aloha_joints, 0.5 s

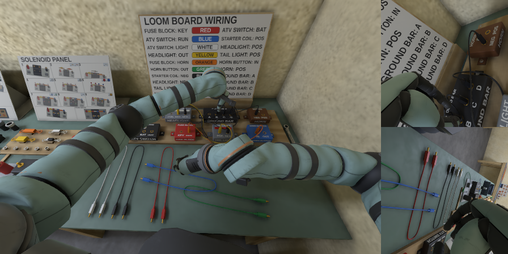R joints 70 30 -66 128 67 -76 -14, 347 90 146, 71 26 -66, -54 80 -27, 12, tips 14 22 90, 14 57 91, 6 36 63. L joints 74 23 -52 66 65 -80 58, 641 23 104, 2 5 -100, -95 31 0, 7, tips 13 -25 104, 13 -53 105, 5 -36 62. Torso joints 279. Base. Head 14 43. Camera 120 20 545, 64 18 -74, 24 -97 -2
[1.287, 0.393, -0.916, 1.147, 1.134, -1.393, 1.012, 0.09, 0.013, -0.025, 0.104, 0.013, -0.053, 0.105, 0.005, -0.036, 0.062, 1.221, 0.523, -1.156, 2.238, 1.169, -1.329, -0.245, 0.15, 0.014, 0.022, 0.090, 0.014, 0.057, 0.091, 0.006, 0.036, 0.063, 0.279, 0.000, 0.000, 0.000, 0.243, 0.751]

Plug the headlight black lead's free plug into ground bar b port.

[1.334, 0.366, -0.918, 0.984, 1.159, -1.301, 0.884, 0.09, 0.013, -0.025, 0.104, 0.013, -0.053, 0.105, 0.005, -0.037, 0.062, 1.222, 0.524, -1.155, 2.239, 1.170, -1.330, -0.244, 0.15, 0.014, 0.022, 0.090, 0.014, 0.057, 0.091, 0.005, 0.037, 0.063, 0.278, 0.000, 0.000, 0.000, 0.242, 0.751]
